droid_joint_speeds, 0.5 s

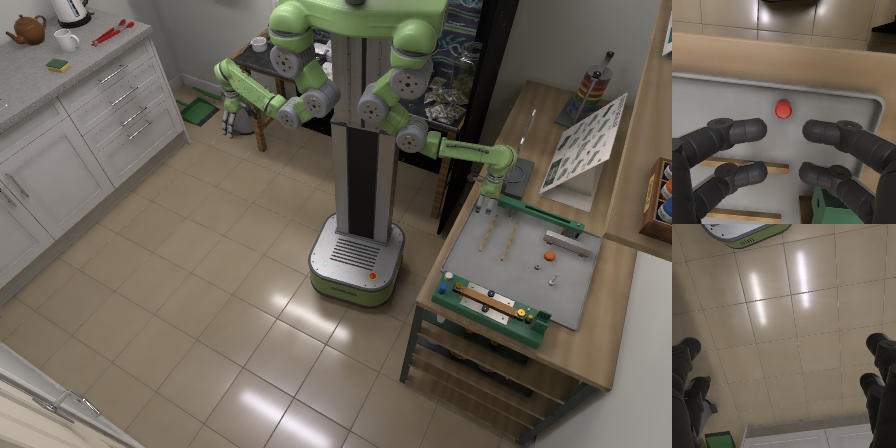R joints 101 -37 74 77 118 151 35, 21 -514 143, 0 0 -100, 95 -31 0, 126, tips 18 -74 147, 18 74 147, -18 74 147, -18 -74 147. L joints 91 -41 82 51 37 -112 -61, 74 529 44, 1 0 -100, -99 11 -1, 24, tips 18 20 131, 18 -20 131, -18 -20 131, -18 20 131. Torso joints 787. Base. Camera 1272 403 1341, -57 -23 -79, -33 94 -4

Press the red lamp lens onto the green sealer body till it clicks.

[0.00, 0.00, 0.00, 0.00, 0.00, 0.00, 0.00, 0.00, 0.000, 0.000, 0.000, 0.000, 0.000, 0.000, 0.000, 0.000, 0.000, 0.000, 0.000, 0.000, 0.01, 0.02, -0.04, -0.01, -0.02, 0.04, -0.03, 0.81, 0.000, 0.000, 0.000, 0.000, 0.000, 0.000, 0.000, 0.000, 0.000, 0.000, 0.000, 0.000, 0.000, 0.000, 0.000, 0.000]
